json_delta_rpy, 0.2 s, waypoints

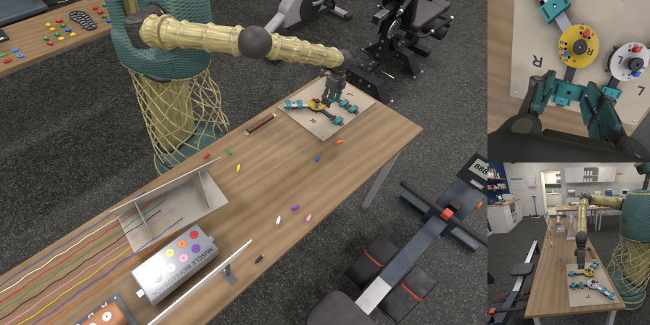R 781 240 111, 0 0 -100, 24 97 0, 55. Base. Camera 1160 -1032 1232, -35 50 -79, 81 58 0

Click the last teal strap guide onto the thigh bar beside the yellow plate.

{"arm": {"position": {"x": -0.2, "y": 0.8, "z": -3.2}, "grip": 0.41}}
